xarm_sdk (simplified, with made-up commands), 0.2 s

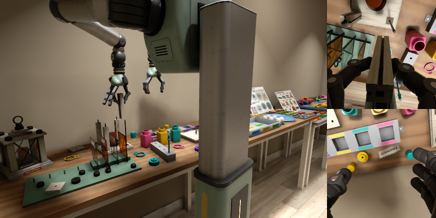R 505 -197 328, 0 0 -100, 27 96 0, 84, tips 0 -51 145, 23 49 147, 0 51 147, -23 49 147. L 485 57 288, 0 0 -100, 3 -100 0, 16, tips 0 18 143, 23 -86 142, 0 -16 145, -23 -78 145. Base. Camera -416 543 426, 74 -65 -18, -66 -75 -2
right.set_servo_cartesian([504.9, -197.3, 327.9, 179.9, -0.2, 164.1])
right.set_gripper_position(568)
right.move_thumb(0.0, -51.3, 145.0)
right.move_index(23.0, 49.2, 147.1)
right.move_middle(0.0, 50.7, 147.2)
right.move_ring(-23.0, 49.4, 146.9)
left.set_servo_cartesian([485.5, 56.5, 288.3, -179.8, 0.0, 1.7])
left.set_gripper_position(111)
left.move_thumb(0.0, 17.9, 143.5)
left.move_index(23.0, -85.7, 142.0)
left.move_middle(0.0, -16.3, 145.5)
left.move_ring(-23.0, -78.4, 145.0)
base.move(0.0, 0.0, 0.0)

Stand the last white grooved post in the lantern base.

right.set_servo_cartesian([504.7, -197.8, 327.9, 179.9, -0.2, 164.1])
right.set_gripper_position(569)
right.move_thumb(0.0, -51.7, 145.0)
right.move_index(23.0, 49.0, 147.1)
right.move_ring(-23.0, 49.2, 146.8)
left.set_servo_cartesian([488.1, 33.3, 290.5, -180.1, -0.2, -2.9])
left.set_gripper_position(13)
left.move_thumb(0.0, -10.2, 128.0)
left.move_index(23.0, -86.3, 141.7)
left.move_middle(0.0, 27.7, 116.5)
left.move_ring(-23.0, -78.6, 145.0)
base.move(0.3, 0.2, 0.0)
